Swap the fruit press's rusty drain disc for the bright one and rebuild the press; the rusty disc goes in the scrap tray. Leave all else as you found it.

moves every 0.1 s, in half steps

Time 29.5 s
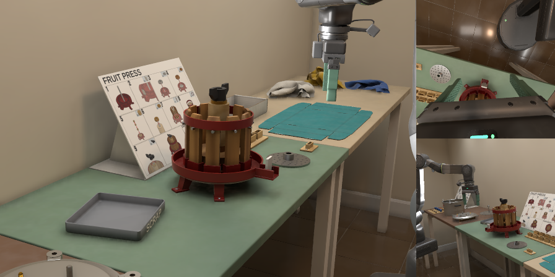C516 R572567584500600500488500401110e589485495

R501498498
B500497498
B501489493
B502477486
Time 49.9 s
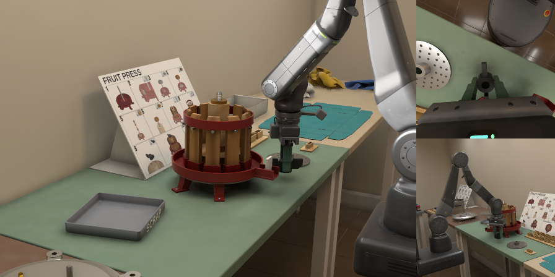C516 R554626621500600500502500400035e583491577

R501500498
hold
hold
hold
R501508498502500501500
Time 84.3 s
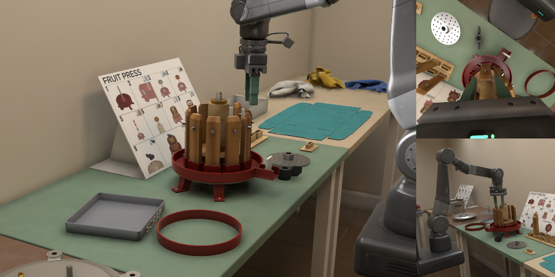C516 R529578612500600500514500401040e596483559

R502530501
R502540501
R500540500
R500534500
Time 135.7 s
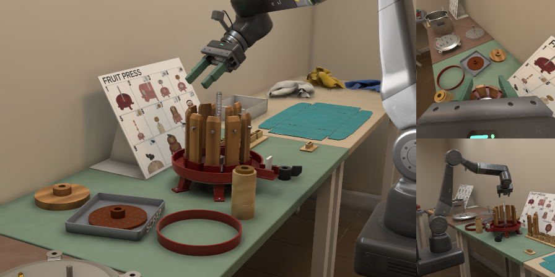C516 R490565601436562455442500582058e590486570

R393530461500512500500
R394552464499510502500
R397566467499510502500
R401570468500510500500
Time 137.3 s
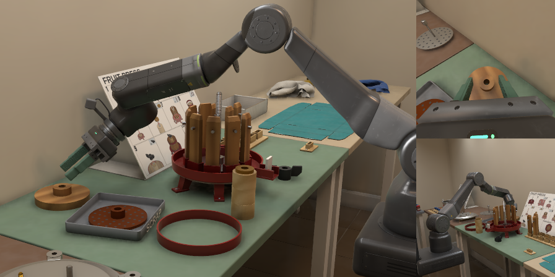C516 R416616576428562470461500592058e533526567

R494520500
hold
R502500501
hold
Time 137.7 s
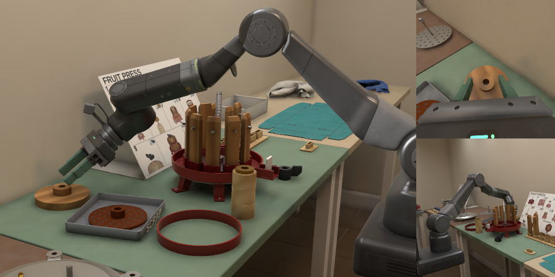C516 R415618576428562470461500592058e531528567

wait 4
R503498503
hold
hold
hold
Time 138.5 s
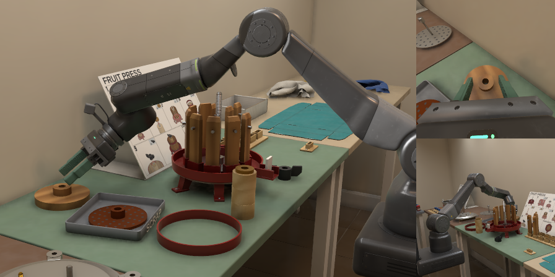C516 R416619576428562470461500592058e531528567

R497512497
R493526495
R491532497
R492526497
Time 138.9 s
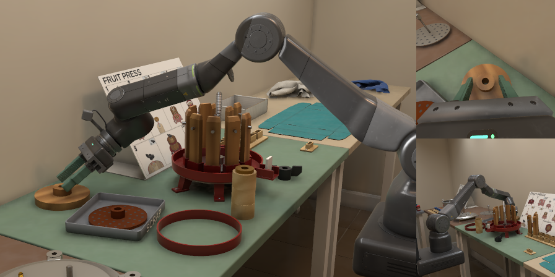C516 R414623576428562470461500592058e529532567

R496514499499500502500
hold
hold
R503496499500500500460
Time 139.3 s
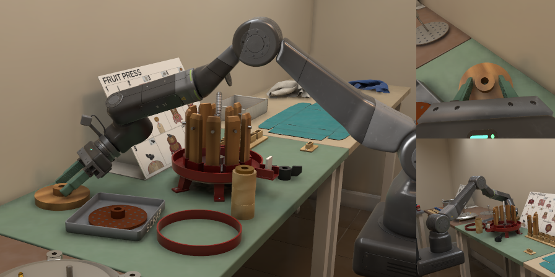C516 R413625576427561469461500592058e528534568

R503498499500500500460
R502500501500500500460
R502500501500500500460
R502498501500500500490
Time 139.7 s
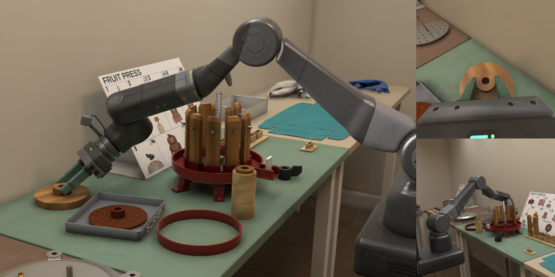C516 R413625575427562469461500592040e528534567

R502498501500500500490
R502498501500500500490
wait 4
R504476499
R508454501
R525436507500498500500
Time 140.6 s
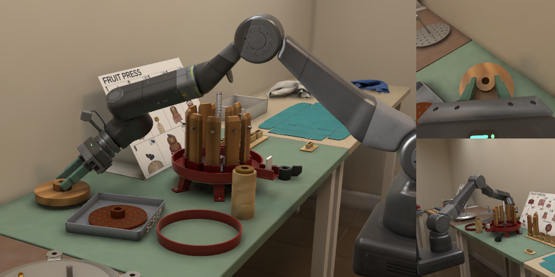C516 R414621576427562469461500592040e530531567

R548434515500494500500
R570428523499492502500
R586424527500490500500
R594420530500488500500
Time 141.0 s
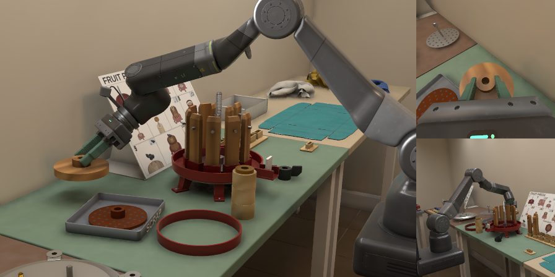C516 R427606580429562466457500590040e541517570

R595420530500488500500
R595422530500488500500
R596422528500488500500
R594422530500488500500
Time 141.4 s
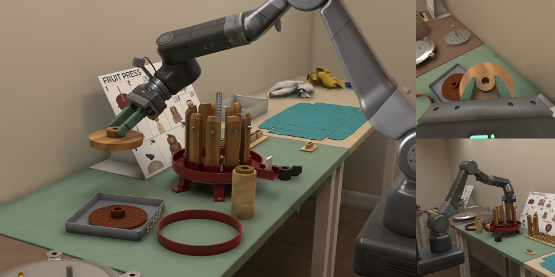C516 R447590587432562460449499586040e557503572

R594420530500490500500
R596422528498490499500
R596422528498488499500
R595422530500488500500
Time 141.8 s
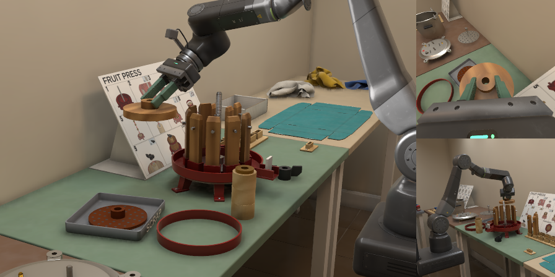C516 R467573593435561455443500582040e574493572

R597424531500488500500
R601432532500488500500
R604444536500488500500
R605458538500488500500
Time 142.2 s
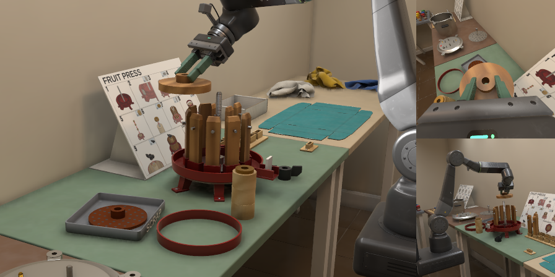C516 R489559601439561450436500577040e588487571

R601470539500490500500
R580488531500492500500
R558506523500494500500
R530522511500496500500
